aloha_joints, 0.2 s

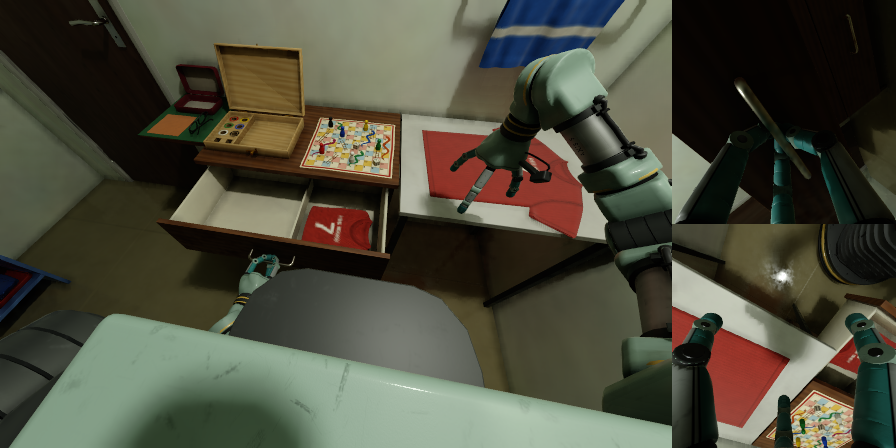R joints 72 38 -53 91 141 -155 22, 536 -259 307, 0 0 -100, 0 100 0, 142, tips 0 -82 147, 71 41 147, -71 41 147. L joints -34 12 -1 120 -7 -20 29, 364 267 63, 94 1 -35, -35 0 -94, 0, tips 0 2 146, 5 -6 147, -5 -6 146. Torso joints 267. Base. Head 10 55. Camera 95 12 709, 56 10 -82, 17 -98 0
[-0.587, 0.212, -0.012, 2.097, -0.130, -0.354, 0.504, 0.00, 0.000, 0.002, 0.146, 0.005, -0.006, 0.147, -0.005, -0.006, 0.146, 1.255, 0.656, -0.922, 1.596, 2.462, -2.707, 0.382, 1.00, 0.000, -0.082, 0.147, 0.071, 0.041, 0.147, -0.071, 0.041, 0.147, 0.267, 0.000, 0.000, 0.000, 0.174, 0.960]

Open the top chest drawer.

[-0.617, 0.204, -0.004, 2.108, -0.141, -0.332, 0.498, 0.36, 0.000, -0.029, 0.120, -0.032, 0.018, 0.105, 0.030, 0.017, 0.107, 1.256, 0.657, -0.922, 1.596, 2.463, -2.707, 0.382, 1.00, 0.000, -0.082, 0.147, 0.071, 0.041, 0.147, -0.071, 0.041, 0.147, 0.267, 0.000, 0.000, 0.000, 0.175, 0.960]
